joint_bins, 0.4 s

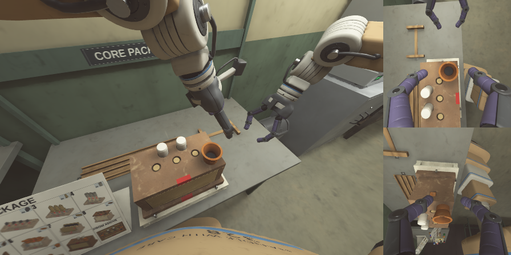R joints 116 45 -113 95 -71 39 -57, 381 -260 331, -15 39 -91, -94 -34 1, 50, tips 0 -34 146, 0 33 147. L joints 128 -4 -91 92 -60 22 -143, 336 -101 445, 15 -41 -90, -95 -31 -2, 74, tips 0 47 146, 0 -44 147. Torso joints 579. Base. Camera 97 -9 688, 67 -5 -74, -8 -100 0

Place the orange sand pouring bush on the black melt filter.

128 128 128 128 128 128 128 102 128 128 128 128 128 128 133 128 130 122 126 136 125 133 128 126 128 128 133 128 128 128 128 128
